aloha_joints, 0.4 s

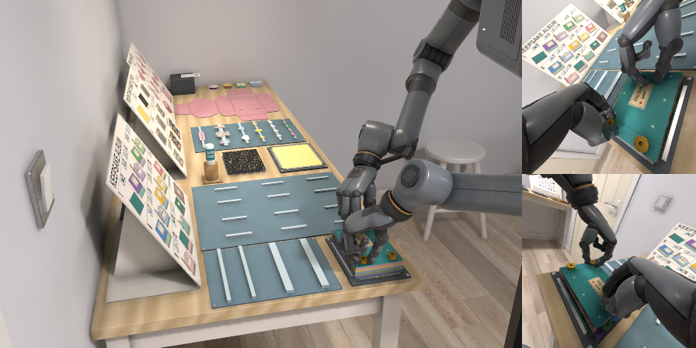R joints 13 42 -71 105 17 -19 33, 370 18 52, -9 33 -94, 67 72 19, 9, tips 17 34 123, 25 60 124, 6 60 125, -13 40 67. L joints -6 46 -54 113 -10 -44 55, 381 135 48, -1 0 -100, -95 32 1, 10, tips 18 -32 123, 24 -57 124, 6 -59 123, -13 -40 63. Torso joints 831. Base. Camera 515 1028 649, 7 -90 -42, -100 -6 -3
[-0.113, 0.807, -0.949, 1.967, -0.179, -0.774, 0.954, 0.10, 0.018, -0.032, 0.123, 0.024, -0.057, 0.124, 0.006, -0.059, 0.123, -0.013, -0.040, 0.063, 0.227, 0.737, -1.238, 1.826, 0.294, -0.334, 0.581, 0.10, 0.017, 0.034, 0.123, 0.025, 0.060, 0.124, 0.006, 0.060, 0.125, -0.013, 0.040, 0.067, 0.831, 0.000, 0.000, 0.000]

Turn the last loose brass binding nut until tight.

[-0.010, 0.918, -1.026, 1.976, -0.024, -0.647, 0.799, 0.00, 0.020, -0.058, 0.113, 0.023, -0.045, 0.119, 0.006, -0.047, 0.118, -0.013, -0.040, 0.059, 0.228, 0.734, -1.240, 1.819, 0.297, -0.330, 0.579, 0.14, 0.017, 0.030, 0.124, 0.025, 0.060, 0.124, 0.006, 0.060, 0.125, -0.013, 0.040, 0.066, 0.831, 0.000, 0.000, -0.001]
